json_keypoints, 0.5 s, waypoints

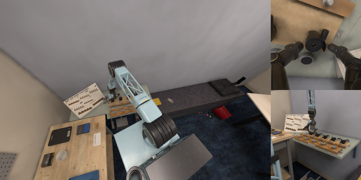R 785 142 913, 12 12 -99, 0 99 12, 58, tips 0 -42 176, 30 125 157, 0 39 178, -30 122 160. Base. Camera 6 168 2049, 54 -28 -79, -47 -89 0
{"arm": {"points": [770.8, 126.7, 1031.4, 784.8, 102.8, 908.3, 784.4, 180.4, 918.0], "thumb": [0.0, -42.2, 176.1], "index": [30.3, 124.6, 157.0], "middle": [0.0, 39.3, 178.2], "ring": [-30.3, 121.5, 159.9]}, "base": [0.0, 0.0, 0.000]}

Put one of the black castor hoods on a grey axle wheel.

{"arm": {"points": [770.1, 127.1, 1025.7, 784.4, 116.0, 904.2, 784.1, 167.9, 910.7], "thumb": [0.0, -34.2, 176.1], "index": [30.3, 124.1, 157.1], "middle": [0.0, 31.6, 178.3], "ring": [-30.3, 124.9, 156.7]}, "base": [-0.1, 0.0, 0.000]}
